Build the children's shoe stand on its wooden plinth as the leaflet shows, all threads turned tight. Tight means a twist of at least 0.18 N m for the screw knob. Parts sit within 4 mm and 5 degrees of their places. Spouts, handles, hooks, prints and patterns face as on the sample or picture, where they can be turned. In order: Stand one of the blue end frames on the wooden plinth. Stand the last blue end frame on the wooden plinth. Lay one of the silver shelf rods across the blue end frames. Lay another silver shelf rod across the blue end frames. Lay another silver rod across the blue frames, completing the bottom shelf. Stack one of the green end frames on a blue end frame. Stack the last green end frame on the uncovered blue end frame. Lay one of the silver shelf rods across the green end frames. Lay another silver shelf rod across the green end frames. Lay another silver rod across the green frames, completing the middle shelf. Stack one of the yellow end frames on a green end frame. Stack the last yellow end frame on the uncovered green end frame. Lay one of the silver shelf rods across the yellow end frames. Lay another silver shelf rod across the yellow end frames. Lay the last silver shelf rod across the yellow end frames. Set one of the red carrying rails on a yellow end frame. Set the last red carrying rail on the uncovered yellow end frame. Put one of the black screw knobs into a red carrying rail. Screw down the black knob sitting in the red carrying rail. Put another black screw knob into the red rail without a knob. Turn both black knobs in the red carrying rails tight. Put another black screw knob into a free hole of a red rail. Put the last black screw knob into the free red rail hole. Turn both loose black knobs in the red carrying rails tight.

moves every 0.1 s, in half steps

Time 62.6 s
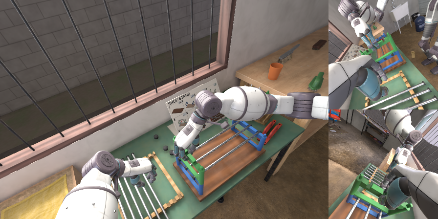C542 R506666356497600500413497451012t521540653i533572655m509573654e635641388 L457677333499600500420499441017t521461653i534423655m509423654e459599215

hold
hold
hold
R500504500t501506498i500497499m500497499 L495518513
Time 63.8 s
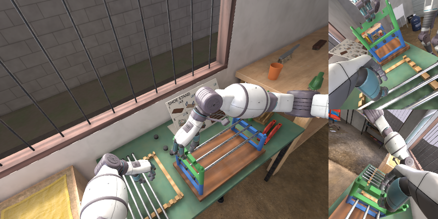C542 R506660357496600500413497451028t521533653i534581655m509581654e634639389 L451711351503600501414503448017t521461653i534423655m509423654e462619242

R531462523t501502500i500499500m501500500 L497556512
R556478545500504500500t500508499i500494499m500496499 L499530503
R575492563500510500500t500503500i500498500m500499500
R589506574498516501500t500502500i500498500m500497500
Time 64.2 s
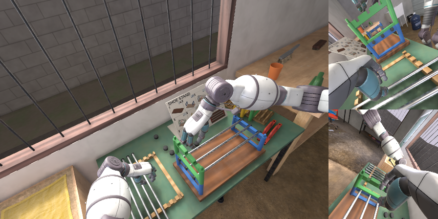C542 R518656367496600500411497455021t521537653i534579655m509580654e644637393 L450716352503600502414503448017t521461653i534423655m509423654e464623246

R590512576497520499500t500503500i500499500m500499500
R587518575499524498500t500501500m500499500
R586518573500528500500t500502500i500499500m500499500
R586520573500530500500t500499500
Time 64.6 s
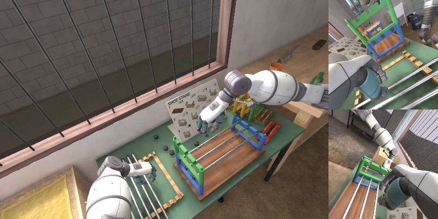C542 R537659382496600500404496472018t522539653i534577655m509578654e667639395 L450717352503600502415503448017t521461653i534423655m509423654e464623246

R587520575499530498500
R587520575499532498500i500501500e602488493
R586520573500532500500
R588522572502532499500
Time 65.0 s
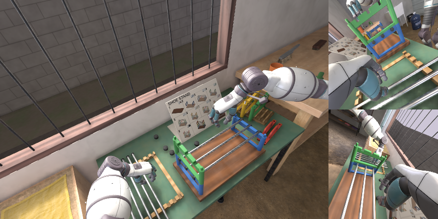C542 R555663397496600501400496495019t521538653i534578655m509578654e689637393 L450716352503600502415503448017t521461653i534423655m509423654e464623246

R588522572502530499500
R586520573500530500500
R587520575499532498500
R587522575500532500500
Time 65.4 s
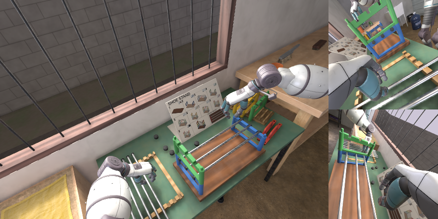C542 R574667413497600501402496517019t521538653i534578655m509578654e708634388 L450716352503600502415503448017t521461653i534423655m509423654e464623246

R586522573500532500500
R586522573502532499500
R586520573502532499500
R586520573500530500500e563468478
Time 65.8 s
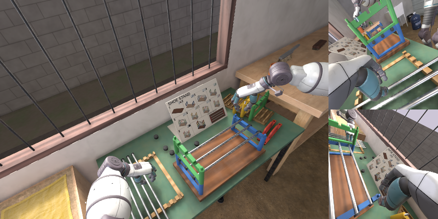C542 R592672428497600502408496539019t521538653i534578655m509578654e723630382 L450716352503600502415503448017t521461653i534423655m509423654e464623246

R586520573500530500500e557468480
R586522573500532500500e552472479
R586524573502532499500e545476479
R587522575502530499500
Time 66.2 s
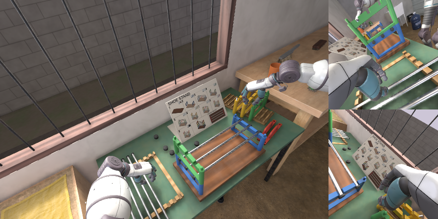C542 R610676443497600503419496559019t521538653i534578655m509578654e734623378 L450716352503600502415503448017t521461653i534423655m509423654e464623246

R586526573500530500500
R585528571500526500500
R583528572502520499500
R583534570502514499500
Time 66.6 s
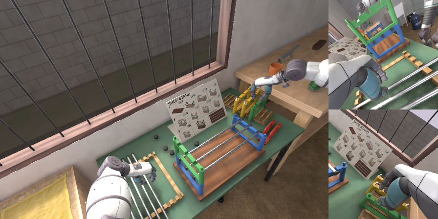C542 R628682458497600503430496572019t521538653i534578655m509578654e741620375 L450716352503600502415503448017t521461653i534423655m509423654e464623246

R576538564502510499500
R553540544
R529536524
R510522508
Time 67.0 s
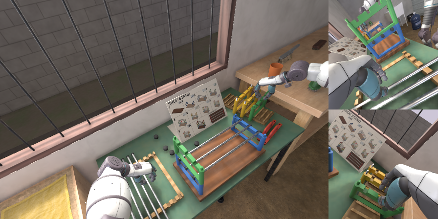C542 R638689467498600504433496574019t521538653i534578655m509578654e743619373 L450716352503600502415503448017t521461653i534423655m509423654e464623246

hold
R500500500500502500500
R500500500
hold
R499502498 L500502500
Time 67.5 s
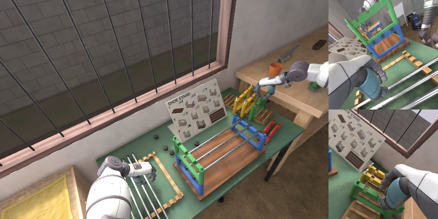C542 R638689467498600504433496574019t521538653i534578655m509578654e743620373 L450716352503600502415503448017t521461653i534423655m509423654e464623246

R499508498 L499508498
R501518497499500498500 L499516498
R502526499 L499522498
R500530500 L499526498
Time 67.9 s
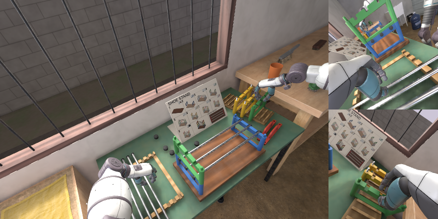C542 R638693466498600503433496574019t521538653i534578655m509578654e742621373 L450719352503600502415503448017t521461653i534423655m509423654e464625246

R501530502 L500526500
R501528502t500501500i500498500m500499500 L500526500i500502500m500502500
R498520501t500505500i500495500m500495500 L499518498t500497500i500505500m500505500
R496512502i500495500 L498510496i500506500m500505500
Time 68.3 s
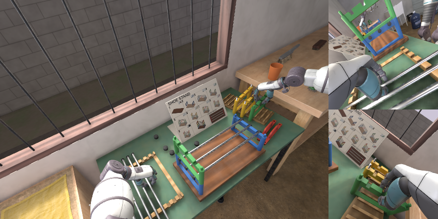C542 R638698467498600503433496574016t522540653i534576655m509576654e741624372 L450724352503600502415503448013t521459653i534425655m509425655e466627248

Rt500501500i500495500m500495500 L497504499t500503501i500506500m500505500
Rt500503499i500499499m499500499 Lt500501500i500501499m500501499
Rt501508498i499498499m499498499 Lt501497499i499502498m499502498
Rt501513496i499496498m499497498 Lt501491498i499504498m499503498
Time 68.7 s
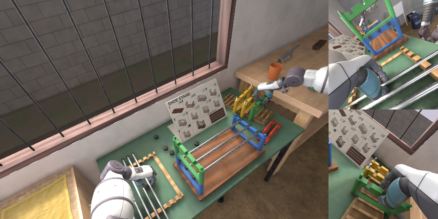C542 R638698467498600503433496574013t521540653i534574655m509575654e740624373 L450724352503600502415503448010t521458653i534428654m509428654e466627248

Rm500495498 Lt501490497i499505498m499505498
Ri499494498
R500498500 Li499506499
R500478500
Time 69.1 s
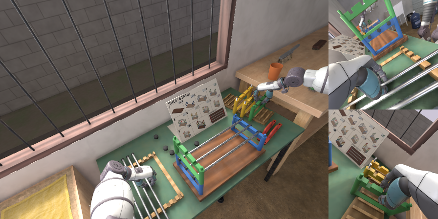C542 R638698467498600503433496574012t521542653i533574654m509574654e740624373 L450725351503600502415503448008t521457652i534428654m508428654e466627248

R498454501e509472505 L500498500
R497420499500498500500 L499480498
R495398494500492500500 L499456498
R490398483500480500500 L500426500500496500500e479460474
